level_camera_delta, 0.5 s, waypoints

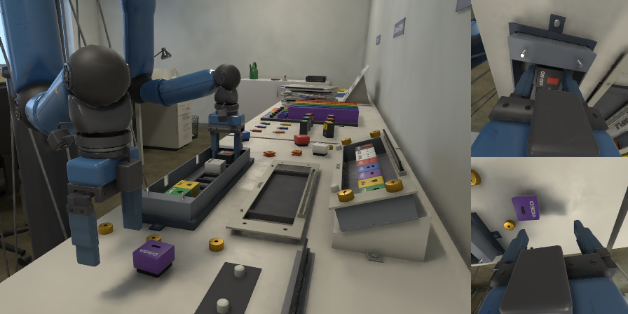R -171 250 461, 0 100 0, -28 0 -96, 94. L -23 281 1014, 0 100 0, 96 0 -29, 57. Base. Camera 1118, 0 27 96, 100 -2 0

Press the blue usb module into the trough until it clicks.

R500500500 L504455528500507500509 B500500500
